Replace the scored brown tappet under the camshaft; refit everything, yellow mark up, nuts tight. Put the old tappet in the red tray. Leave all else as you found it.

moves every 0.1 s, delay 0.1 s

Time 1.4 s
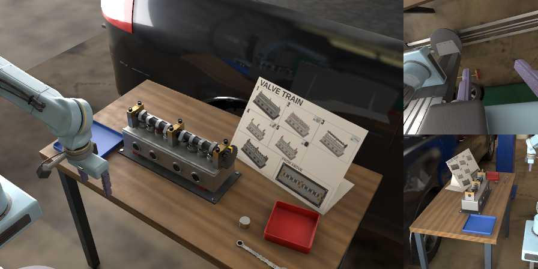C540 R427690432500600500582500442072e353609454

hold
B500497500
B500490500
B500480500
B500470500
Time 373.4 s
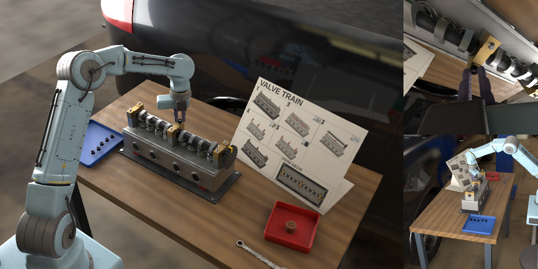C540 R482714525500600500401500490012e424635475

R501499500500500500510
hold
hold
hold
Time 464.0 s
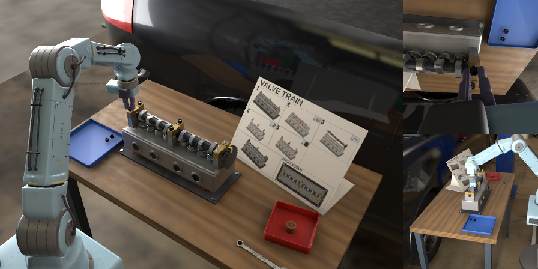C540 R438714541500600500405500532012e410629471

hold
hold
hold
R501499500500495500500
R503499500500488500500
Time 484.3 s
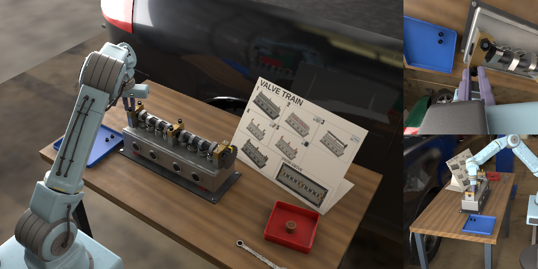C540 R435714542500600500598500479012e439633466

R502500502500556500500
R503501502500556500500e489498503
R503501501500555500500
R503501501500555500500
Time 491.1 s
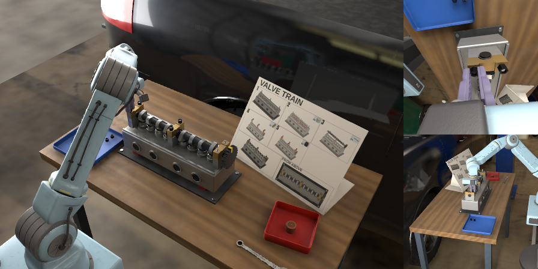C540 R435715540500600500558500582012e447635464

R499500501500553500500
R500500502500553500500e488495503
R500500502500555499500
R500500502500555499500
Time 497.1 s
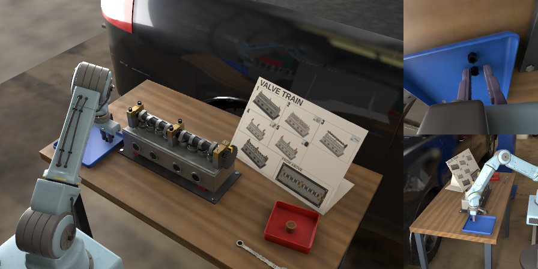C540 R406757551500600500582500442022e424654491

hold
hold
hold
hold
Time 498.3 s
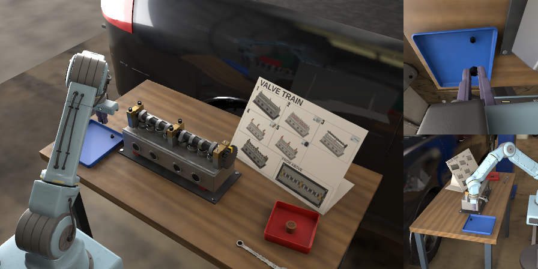C540 R407729551500600500592500460012e425640480

R522446489499483500500
R533454484500482500500
R543466479500482500500
R549479476499483500500
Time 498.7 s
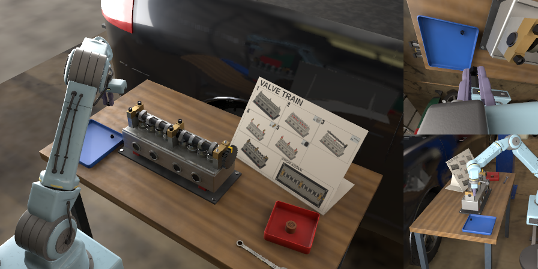C540 R418710545501600501599500483012e429632470

R554487474499484500500
R556493473500485500500e527492472
R556496474500486500500
R556498474499486500500
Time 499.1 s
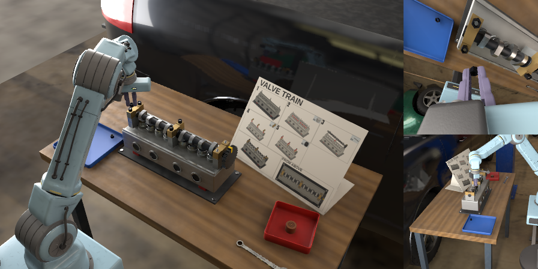C540 R441705534500600500600500507012e439627458

R555497474499486500500
R557497473500486500500
R556497474500487500500
R556497474500487500500
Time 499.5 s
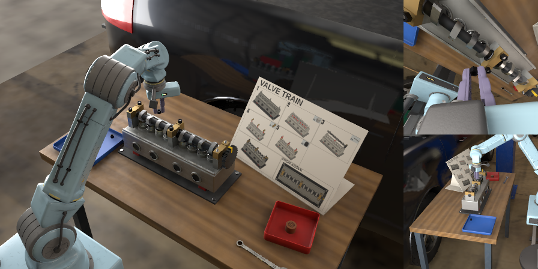C540 R465703522500600500596500527012e448626448

R555497474500486500500
R556497473500486500500e524507481
R556497474500486500500e525509482
R556498474500486500500e523511485
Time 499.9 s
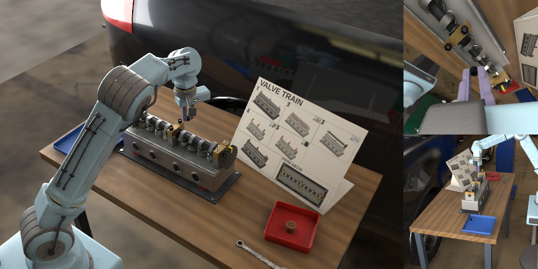C540 R493702509500600500587500549012e460629437

R556499474500486499500e523513487
R555502474500486499500
R543510480500487500500
R525522489499489500500
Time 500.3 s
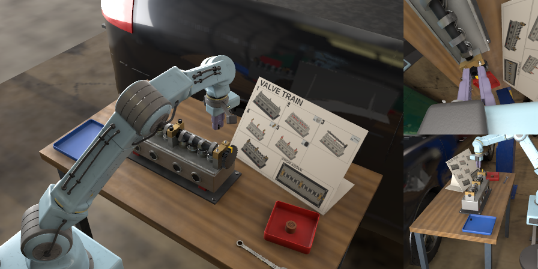C540 R513702499500600500577500564012e468633433

R509522496499493499500
R501511499
hold
hold
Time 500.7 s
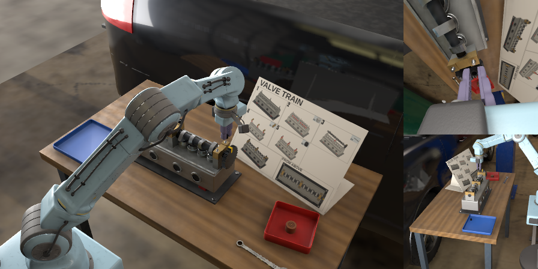C540 R517709497501600500571500570012e473637432

hold
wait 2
R500506501
R500512501
R500512501
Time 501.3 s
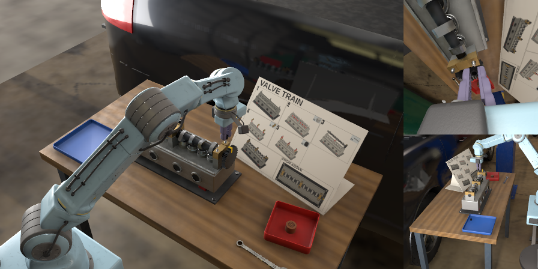C540 R517712498501600500571500570012e473638432

R499508500
hold
hold
R499502501501521500500
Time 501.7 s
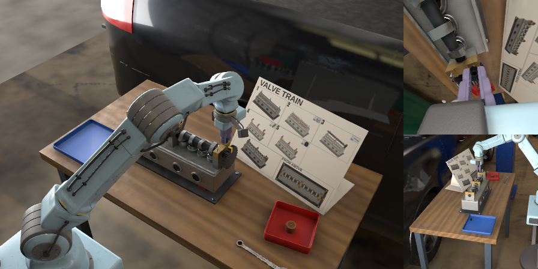C540 R517713497501600500571500570012e474638432

R499502502501543500500
R499502503500552500500
R499502503500553500500e494498508
R500502503501554500500
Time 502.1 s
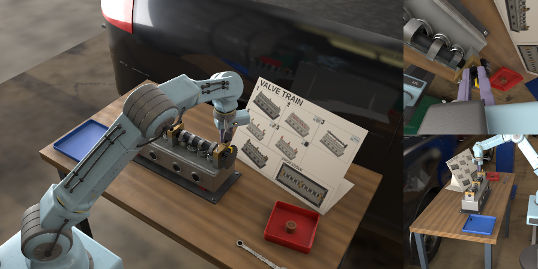C540 R517713498501600500599499517012e471637435

R500501503501554500500
R501501503500555500500
R502501503500556501500
R502501502501556500500
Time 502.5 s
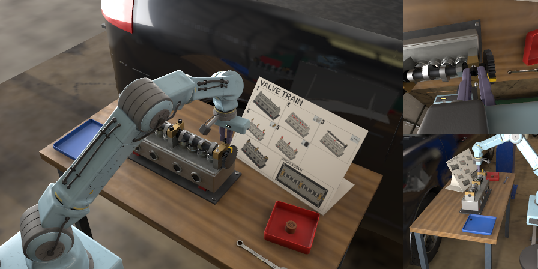C540 R517713500500600500573500432012e467636441

R502501502500555500500
R503501501500554500500
R503501501500554500500e495500509
R503501500501555500500
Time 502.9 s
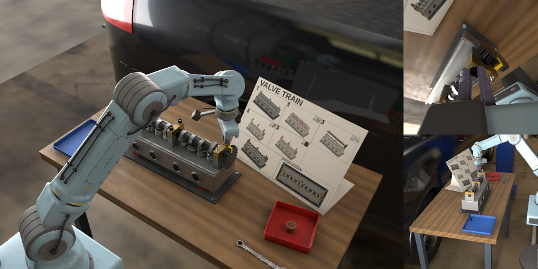C540 R518713500500600500500500400012e464635445

R503501500501555500500
R503501499500555500500
R502501499500555500500
R502501498501555500500
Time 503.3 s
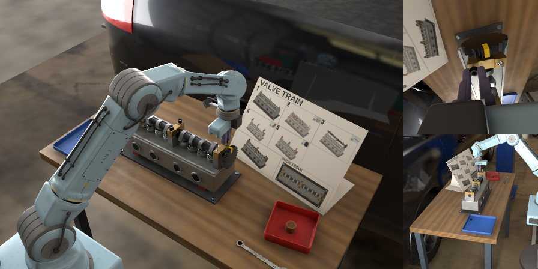C540 R519714500500600500426500433012e460635450

R502501498501555500500
R501501497501555500500e493500508
R500501497501554500500
R500501497500555500500
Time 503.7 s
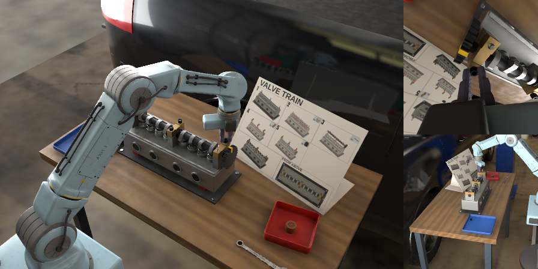C540 R520714499500600500400500499012e458635453

R499501497500555500500
R499501498501554500500
R498501498500553500500
R499501499500536500500
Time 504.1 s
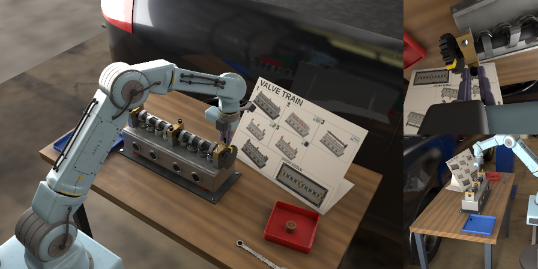C540 R519714497500600500439500579012e452635460

R499501500500514499500e498499501
R500501500
R500501500500500500500
R500501500500500500510
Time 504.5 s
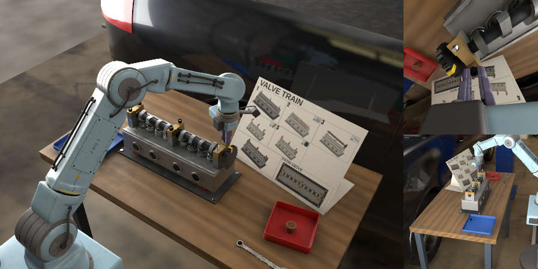C540 R519714497500600500449500586012e452635460

R500501500500500500509
hold
hold
R500500500500499500500
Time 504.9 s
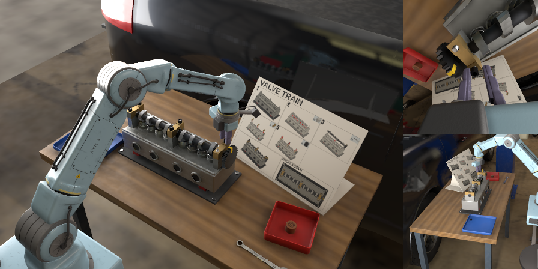C540 R519714497500600500450500586021e452635460

R501500499500495500500
R503499498500488500500
R504499499500473500500
R504500501500456500500
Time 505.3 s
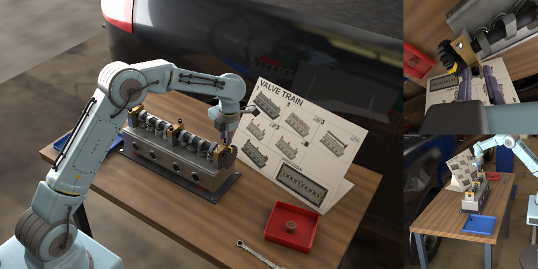C540 R520714497500600500432500574021e453635458

R503500504500446500500
R502499505500445500500
R501500505499445500500
R500500505499445500500
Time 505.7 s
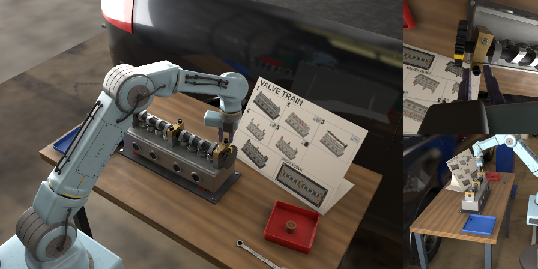C540 R521714499500600500400500501021e458635454

R499500505500444500500e512501488
R498500504500444500500
R497500503499445500500
R496500504499445500500
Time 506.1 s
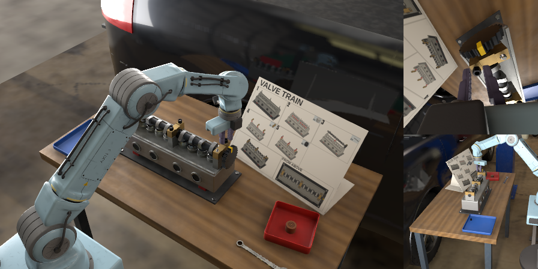C540 R520714500500600500426501433021e461636450

R496500502500445500500
R495500501500445500500
R495500501499445500500
R495500500499445500500e509500488
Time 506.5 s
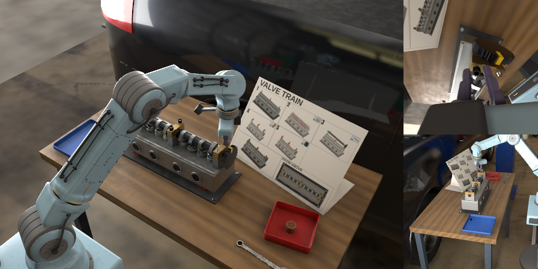C540 R518713501500600500510500400021e464636446

R495500498500444500500
R496500496500444500500
R496500497499445500500
R497500496499445500500
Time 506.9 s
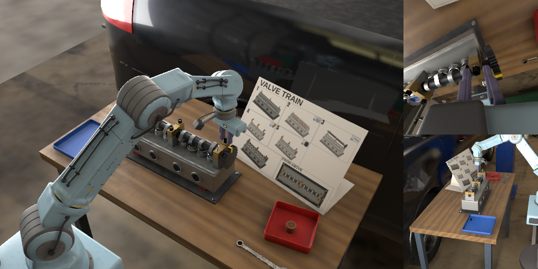C540 R516713500500600500574500433021e467635441

R498500495500447500500
R499500495500447500500
R500501496500447500500e510505486
R501501495500447500500e511506486
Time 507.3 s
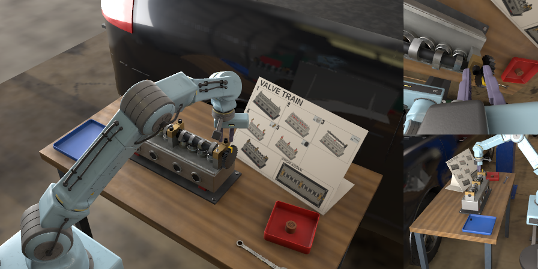C540 R516713498501600500600499508021e469635436

R503500495500448500500e510505489
R503499496500448500500e509504491
R503500498499457500500e509505493
R503501500499471500500
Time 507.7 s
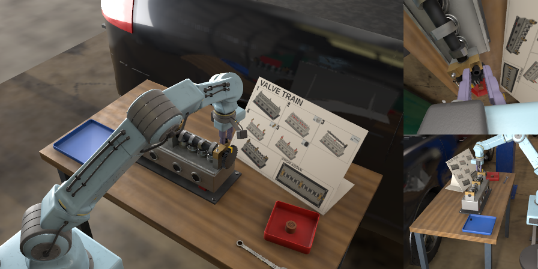C540 R517713497501600500566500575021e474638431

R503500502500485500500
hold
hold
R500500500500500501500
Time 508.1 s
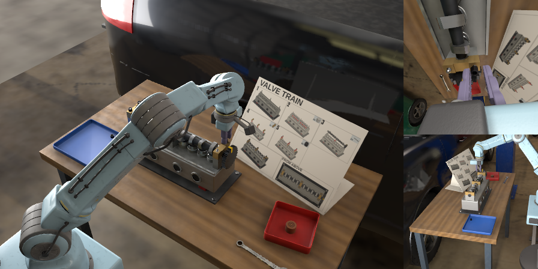C540 R518713497501600500549500587021e476639430

hold
R500500500500500500500
R500500500500500500479
hold
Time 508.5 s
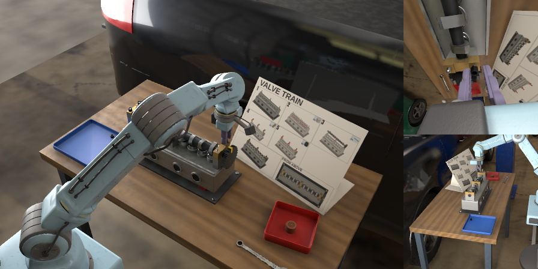C540 R518713497500600500549500587020e476639430

hold
hold
hold
hold
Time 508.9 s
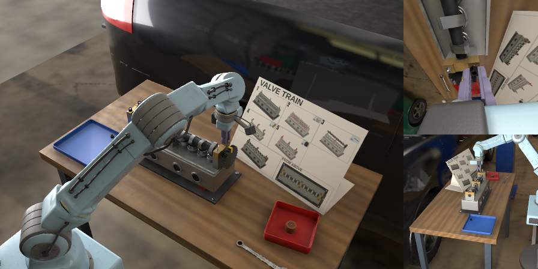C540 R518713497500600500549500587012e476640430

R499500500500510500500
R498500501500531500500
R498500501500547500500
R498500502500552499500
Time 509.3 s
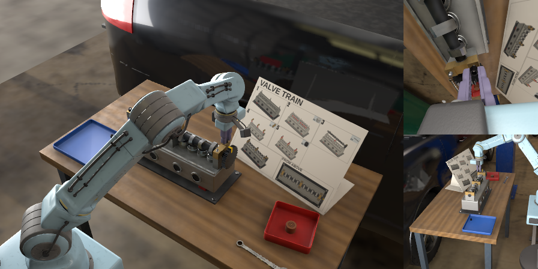C540 R517713497500600500573500569012e475639432

R498501503500553499500
R499500503500553500500
R500500503500552500500
R501500503500553500500e494499508
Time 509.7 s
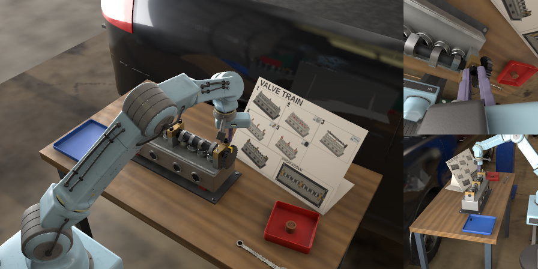C540 R517713498500600500600500495012e471636436

R501501503500554500500
R502501503500554499500
R503501503500555500500
R503501502501555500500
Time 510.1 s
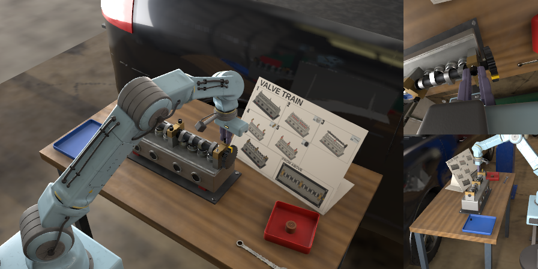C540 R517714500500600500556500417012e467636442

R503501501500554499500
R504501501500555500500
R504501500500556500500e495500509
R504501499500554500500e495500508
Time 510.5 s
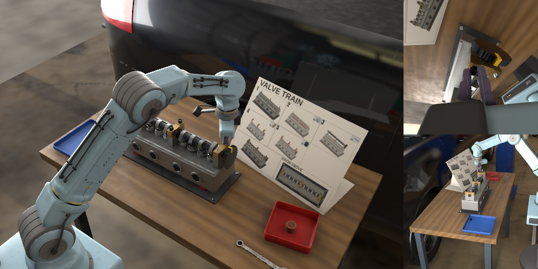C540 R518714500500600500477500403012e463635446

R504501499501555500500e493500509
R503501498500555499500e492500509
R503501498500555500500
R502501497501555500500
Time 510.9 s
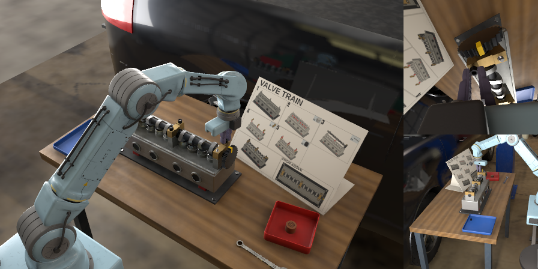C540 R520714499500600500413500451012e460635451

R502501497500556500500
R501501497500557500500
R500501497500558499500
R499501497500558499500
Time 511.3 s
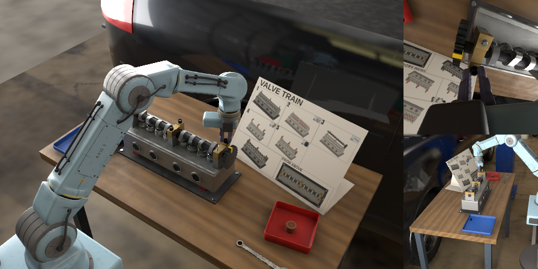C540 R520714498500600500406500534012e456635456

R498501497500558500500
R498501498500550500500e491500509
R499501499500529499500
hold
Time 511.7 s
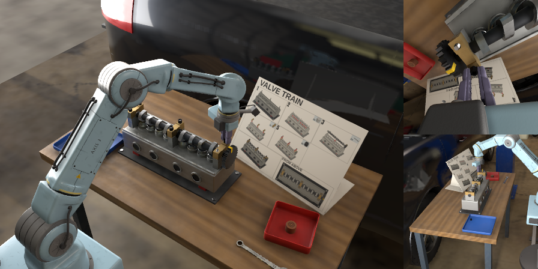C540 R519714497500600500447500585012e452635460

hold
R500501500500499500510
R500501500500499500509
hold
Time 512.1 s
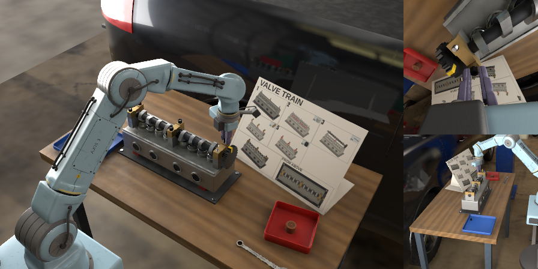C540 R519714497500600500449500586021e452635460

hold
hold
R501499499500496500500
R502499498500490500500
R504499499500475500500
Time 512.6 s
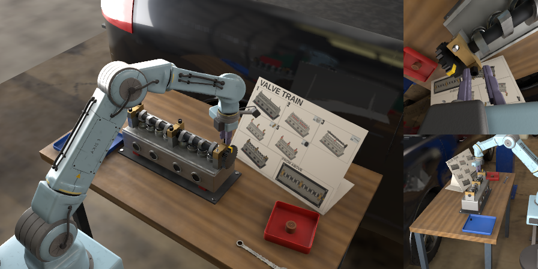C540 R519714497500600500445500584021e452635459

R504500501500457500500
R503500503500447500500
R502500505500445500500
R501500505500444500500
